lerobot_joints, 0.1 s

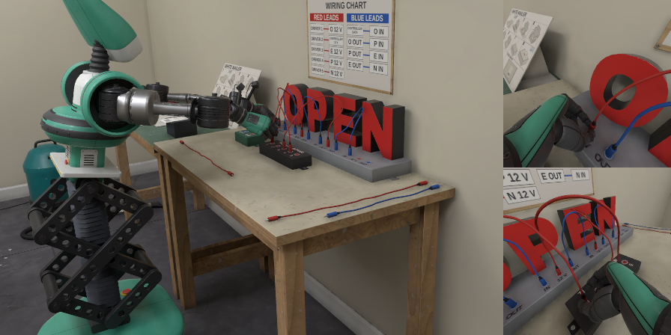R joints 95 38 -95 105 26 -82 152, 647 -110 81, 61 34 -71, 48 -87 0, 7, tips 15 31 124, 15 63 125, 6 44 69, -10 42 62, -22 40 56. L joints 85 19 -80 67 16 -63 139, 778 79 71, 66 -39 -65, -52 -85 -2, 0, tips 14 -36 124, 16 -57 126, 7 -44 64, -10 -42 57, -21 -41 52. Torso joints 179. Base. Camera -259 -1800 578, 41 86 -31, 89 -45 -6
{"right_j1.pos": 94.9, "right_j2.pos": 38.1, "right_j3.pos": -95.0, "right_j4.pos": 104.5, "right_j5.pos": 26.3, "right_j6.pos": -81.7, "right_j7.pos": 152.4, "right_grip.pos": 8, "right_thumb_x.pos": 14.7, "right_thumb_y.pos": 30.9, "right_thumb_z.pos": 124.1, "right_index_x.pos": 15.5, "right_index_y.pos": 62.9, "right_index_z.pos": 125.4, "right_middle_x.pos": 6.3, "right_middle_y.pos": 43.7, "right_middle_z.pos": 69.3, "right_ring_x.pos": -10.1, "right_ring_y.pos": 41.6, "right_ring_z.pos": 62.1, "right_little_x.pos": -21.9, "right_little_y.pos": 39.7, "right_little_z.pos": 56.1, "left_j1.pos": 84.6, "left_j2.pos": 19.3, "left_j3.pos": -80.5, "left_j4.pos": 67.0, "left_j5.pos": 16.3, "left_j6.pos": -63.0, "left_j7.pos": 138.9, "left_grip.pos": 0, "left_thumb_x.pos": 14.4, "left_thumb_y.pos": -36.2, "left_thumb_z.pos": 123.8, "left_index_x.pos": 15.9, "left_index_y.pos": -57.5, "left_index_z.pos": 125.7, "left_middle_x.pos": 6.8, "left_middle_y.pos": -44.3, "left_middle_z.pos": 64.4, "left_ring_x.pos": -10.1, "left_ring_y.pos": -42.4, "left_ring_z.pos": 57.1, "left_little_x.pos": -21.4, "left_little_y.pos": -41.4, "left_little_z.pos": 51.9, "t1.pos": 178.7, "forward.pos": 0.0, "left.pos": 0.0, "turn_left.pos": 0.0}

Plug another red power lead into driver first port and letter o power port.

{"right_j1.pos": 94.9, "right_j2.pos": 38.1, "right_j3.pos": -94.9, "right_j4.pos": 104.5, "right_j5.pos": 26.4, "right_j6.pos": -81.6, "right_j7.pos": 152.4, "right_grip.pos": 8, "right_thumb_x.pos": 15.0, "right_thumb_y.pos": 30.7, "right_thumb_z.pos": 124.1, "right_index_x.pos": 15.3, "right_index_y.pos": 63.2, "right_index_z.pos": 125.3, "right_middle_x.pos": 6.1, "right_middle_y.pos": 43.7, "right_middle_z.pos": 73.5, "right_ring_x.pos": -10.1, "right_ring_y.pos": 41.2, "right_ring_z.pos": 65.6, "right_little_x.pos": -21.4, "right_little_y.pos": 38.9, "right_little_z.pos": 59.3, "left_j1.pos": 84.6, "left_j2.pos": 19.2, "left_j3.pos": -80.5, "left_j4.pos": 66.9, "left_j5.pos": 16.3, "left_j6.pos": -62.9, "left_j7.pos": 138.9, "left_grip.pos": 0, "left_thumb_x.pos": 14.5, "left_thumb_y.pos": -42.7, "left_thumb_z.pos": 121.8, "left_index_x.pos": 16.9, "left_index_y.pos": -50.8, "left_index_z.pos": 123.6, "left_middle_x.pos": 6.8, "left_middle_y.pos": -44.3, "left_middle_z.pos": 64.5, "left_ring_x.pos": -10.2, "left_ring_y.pos": -42.3, "left_ring_z.pos": 57.0, "left_little_x.pos": -20.9, "left_little_y.pos": -41.4, "left_little_z.pos": 52.1, "t1.pos": 178.7, "forward.pos": 0.0, "left.pos": 0.1, "turn_left.pos": 0.0}
